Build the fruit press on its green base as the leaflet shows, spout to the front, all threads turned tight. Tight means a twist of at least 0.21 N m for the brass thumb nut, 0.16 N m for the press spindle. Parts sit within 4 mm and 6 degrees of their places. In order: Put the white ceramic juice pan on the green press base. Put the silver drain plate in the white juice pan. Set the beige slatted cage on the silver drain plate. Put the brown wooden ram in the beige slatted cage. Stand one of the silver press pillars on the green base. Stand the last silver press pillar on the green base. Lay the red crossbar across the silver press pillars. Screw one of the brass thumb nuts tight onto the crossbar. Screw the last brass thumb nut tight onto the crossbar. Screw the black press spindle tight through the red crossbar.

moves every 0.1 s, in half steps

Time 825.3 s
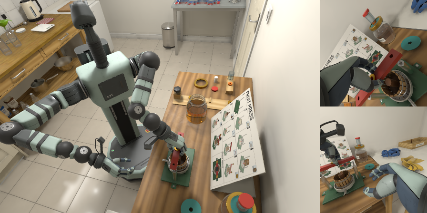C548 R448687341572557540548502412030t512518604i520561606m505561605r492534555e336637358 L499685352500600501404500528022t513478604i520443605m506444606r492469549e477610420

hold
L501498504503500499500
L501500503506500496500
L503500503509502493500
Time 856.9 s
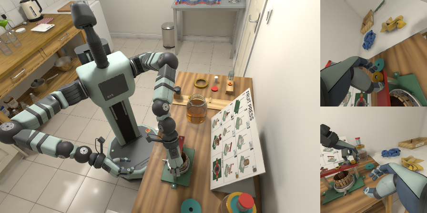C548 R448687341572557540548502412030t512518604i520561606m505561605r492534555e335637358 L494689336500600501468499595039t512487604i520435606m506434605r492466550e496616426

L499498504498428499500t501503500m500497500
L501500504498452499500r500500504
L503500503500480500500
hold
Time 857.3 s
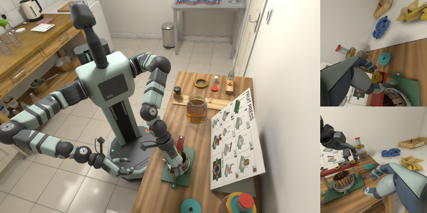C548 R448687341572557540547502412030t512518604i520561606m505561605r492534555e335637358 L494689336500600501442499581042t512488605i519433606m506433605r492466555e488617421

hold
hold
hold
hold
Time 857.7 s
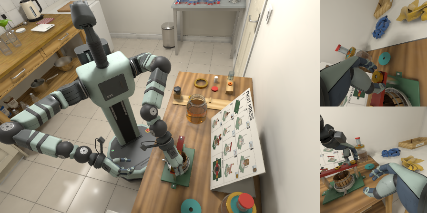C548 R448687341572557540548502412030t512518604i520561606m505561605r492534555e336637358 L494689336500600501442499582042t512488605i519433606m506433605r492466555e488617421

hold
Lt500496500i500504500m500503500
Lt500495500i500505500m500505500
Lt500495500i500506500
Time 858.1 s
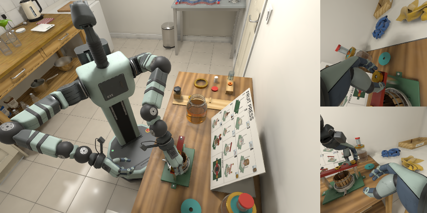C548 R448687341572557540548502412030t512518604i520561606m505561605r492534555e335637358 L494689336500600501442499582035t512485605i519437606m506437605r492466555e488617421

Lt500495500i500506500m500505500
Lt500495500i500507500m500505500
Lt500496500i500507500m500505500
Lt500496500i500507499m500505500
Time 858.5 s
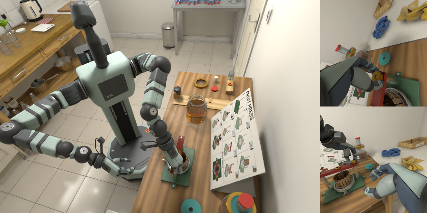C548 R448687341572557540548502412030t512518604i520561606m505561605r492534555e335637358 L494689336500600501442499582024t513480605i520444606m506442605r492466555e488617421

Lt500495500i500507499m500505500
Lt501493499i500505499m500503499
Lt502480494i499510497m499508497r500500498
Lt503469487i498515494m499513494
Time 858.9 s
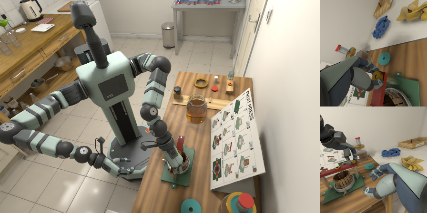C548 R448687341572557540548502412030t512518604i520561606m505561605r492534555e335637358 L494689336500600501442499582021t513479605i520446606m505443605r492466555e488617421

Lt504468485i497517493m499515493r500500497
L501498504500506500500t503467485i497518493m499517492
L501498503500516500500r500500498
L501498503500528500500t503468486r500500498
